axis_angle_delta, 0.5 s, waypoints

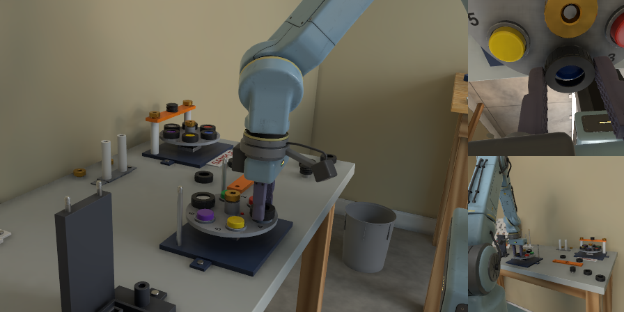R 451 263 67, 1 0 -100, 12 -99 0, 37. Base. Camera 224 867 367, 39 -86 -32, -90 -43 5

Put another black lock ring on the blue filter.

position: 0.0 0.0 -0.7; gripper: 4.7
base: 0.0 0.0 0.0
